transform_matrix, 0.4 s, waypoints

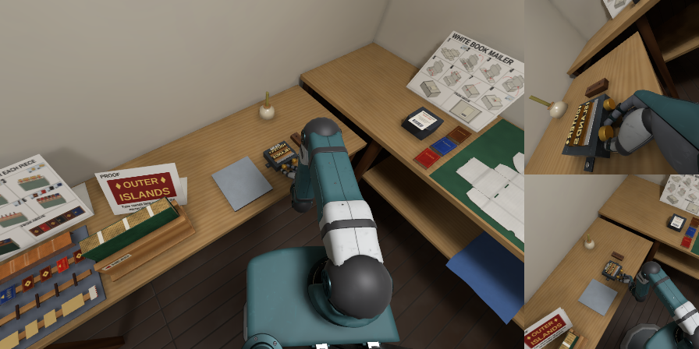R 599 40 35, 76 60 -23, 49 -77 -41, 8, tips 3 30 124, 20 60 125, 6 45 70. Base. Head -2 58. Camera 10 171 923, 53 -2 -85, -3 -100 0
matrix: 0.424 0.487 0.763 0.599 -0.197 -0.773 0.603 0.040 0.884 -0.406 -0.232 0.035; gripper: 0.008; thumb: 0.003 0.030 0.124; index: 0.020 0.060 0.125; middle: 0.006 0.045 0.070
base: 0.000 0.000 0.000
head: -0.034 1.011

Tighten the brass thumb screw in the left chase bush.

matrix: 0.430 0.484 0.762 0.598 -0.200 -0.772 0.603 0.041 0.880 -0.412 -0.235 0.034; gripper: 0.004; thumb: 0.015 0.030 0.124; index: 0.016 0.063 0.125
